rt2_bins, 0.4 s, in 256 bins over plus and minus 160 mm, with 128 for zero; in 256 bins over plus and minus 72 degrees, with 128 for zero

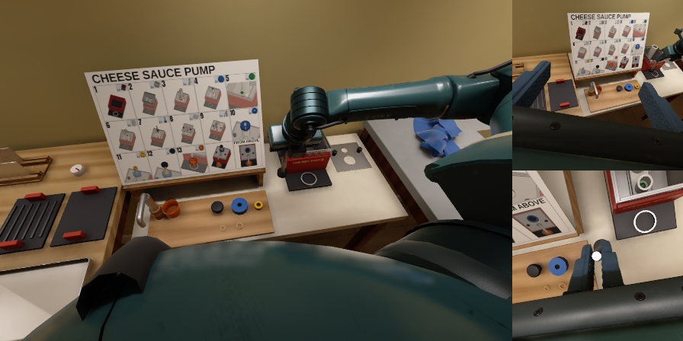R 428 -272 210, 37 -10 -92, -27 -96 0, 11. L 291 295 532, 72 -56 -40, -63 -78 -6, 110. Base. Head -25 52. Camera 97 -32 642, 56 -26 -79, -42 -91 0

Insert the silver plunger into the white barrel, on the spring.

0 172 75 155 128 128 128 254 128 128 128 128 128 128 0 128 128 128 128 128
